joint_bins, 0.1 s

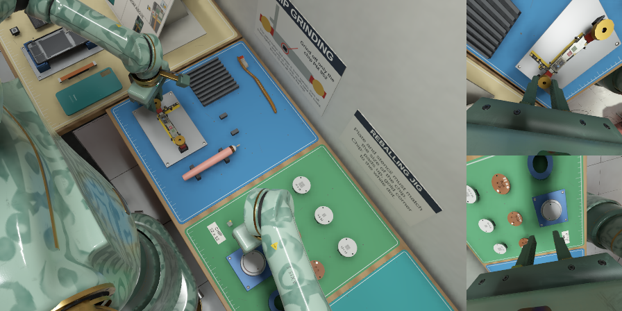R joints 66 49 -89 122 -148 100 -46, 348 -189 118, 1 0 -100, -100 0 -1, 34. L joints 39 53 -69 117 81 -99 33, 331 242 51, 0 1 -100, -85 -52 0, 24. Torso joints 404. Base. Camera 189 -283 990, 23 29 -93, 84 -55 3

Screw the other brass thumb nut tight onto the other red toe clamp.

128 128 128 128 128 128 128 79 130 128 125 128 128 128 85 1 128 128 128 128
